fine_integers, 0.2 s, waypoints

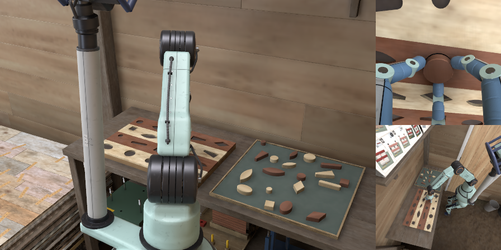R 434 281 48, 0 0 -100, 37 93 0, 41, tips 0 -29 147, 25 14 147, -24 14 147. Base. Camera -691 -475 904, 74 47 -48, 52 -85 -3
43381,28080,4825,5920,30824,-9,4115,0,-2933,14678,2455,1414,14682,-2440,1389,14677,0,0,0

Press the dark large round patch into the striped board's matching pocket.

43394,28091,4184,5901,30824,102,2635,0,-2629,14585,2010,1172,14526,-2003,1164,14524,-18,-10,0
